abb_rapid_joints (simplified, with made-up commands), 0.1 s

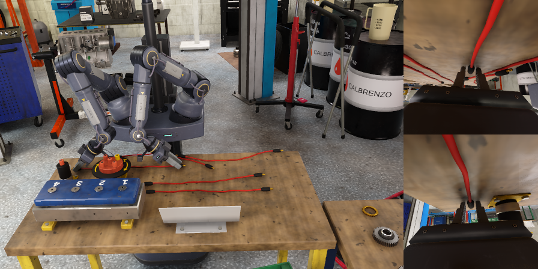R joints -2 51 -3 122 -86 63 -7, 361 -330 16, 0 -71 -71, 100 0 1, 24. L joints -51 69 -22 105 -34 57 -24, 363 119 17, -1 71 -71, -100 -1 1, 24. Torso joints 534. Base. Camera 1620 276 865, -87 -3 -49, -1 100 -5
T_ROB_R: MoveAbsJ [-2.2,50.7,-2.9,122.5,-86.4,63.2,-7.2], v10, fine, tool0;
T_ROB_R: g_MoveTo 23.5;
T_ROB_L: MoveAbsJ [-51.0,68.5,-22.2,105.1,-33.8,57.4,-23.7], v10, fine, tool0;
T_ROB_L: g_MoveTo 23.9;
Set_torso [533.8];
Set_base [0.0,0.0,0.0];

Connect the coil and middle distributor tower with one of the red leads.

T_ROB_R: MoveAbsJ [-2.2,50.7,-2.9,122.4,-86.2,63.2,-7.3], v10, fine, tool0;
T_ROB_R: g_MoveTo 0.0;
T_ROB_L: MoveAbsJ [-51.1,68.3,-22.2,105.3,-33.9,57.5,-23.8], v10, fine, tool0;
T_ROB_L: g_MoveTo 0.0;
Set_base [-0.1,0.0,0.0];
